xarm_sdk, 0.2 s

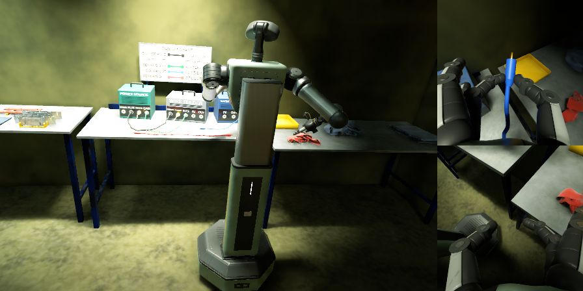R 238 -409 982, 54 48 -69, 67 -74 0, 43, tips 0 -31 144, 23 101 131, 0 30 146, -23 100 131. L 677 -187 1252, 77 -49 -40, -56 -82 -7, 10, tips 0 14 144, 23 -78 145, 0 -14 146, -23 -78 145. Base. Camera -1516 415 1669, 90 -14 -41, -12 -99 7
right.set_servo_cartesian([237.6, -409.3, 982.4, 179.8, -46.4, 42.1])
right.set_gripper_position(289)
right.move_thumb(0.0, -31.0, 144.5)
right.move_index(23.0, 101.0, 130.7)
right.move_middle(0.0, 29.6, 146.1)
right.move_ring(-23.0, 100.2, 131.3)
left.set_servo_cartesian([677.2, -187.5, 1252.0, -170.1, -65.8, -43.3])
left.set_gripper_position(69)
left.move_thumb(0.0, 14.0, 144.0)
left.move_index(23.0, -77.9, 144.7)
left.move_middle(0.0, -14.0, 145.9)
left.move_ring(-23.0, -78.0, 145.4)
base.move(0.0, 0.0, 0.0)

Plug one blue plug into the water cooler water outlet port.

right.set_servo_cartesian([237.5, -408.5, 982.9, 179.8, -46.4, 42.1])
right.set_gripper_position(290)
right.move_thumb(0.0, -31.1, 144.4)
right.move_index(23.0, 103.2, 128.5)
right.move_ring(-23.0, 103.4, 128.2)
left.set_servo_cartesian([671.4, -142.1, 1229.9, -170.8, -64.3, -33.5])
left.set_gripper_position(2)
left.move_thumb(0.0, -10.0, 130.8)
left.move_index(23.0, -78.2, 144.7)
left.move_middle(0.0, 24.9, 121.0)
left.move_ring(-23.0, -78.5, 145.3)
